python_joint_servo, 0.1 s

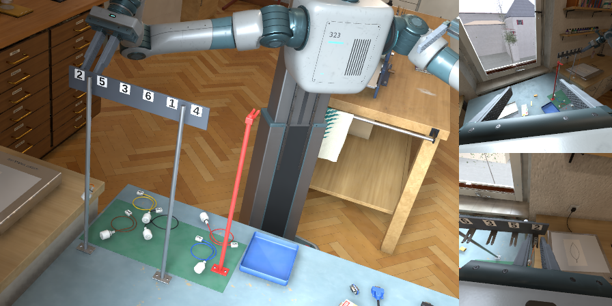R joints -44 64 90 113 -116 96 23, 339 -800 1301, 56 -43 -71, -61 -79 0, 24. L joints 68 34 -13 139 -93 87 36, 472 81 1435, 44 -82 -36, -86 -51 11, 128. Torso joints 840. Camera 1601 -868 1895, -80 29 -53, 25 96 15
right.servo_j([-0.763, 1.121, 1.575, 1.979, -2.027, 1.678, 0.404])
right.gripper.move(0.024)
left.servo_j([1.181, 0.593, -0.233, 2.430, -1.616, 1.523, 0.628])
left.gripper.move(0.128)
torso.move(0.840)

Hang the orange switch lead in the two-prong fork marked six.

right.servo_j([-0.763, 1.121, 1.574, 1.980, -2.027, 1.678, 0.406])
right.gripper.move(0.000)
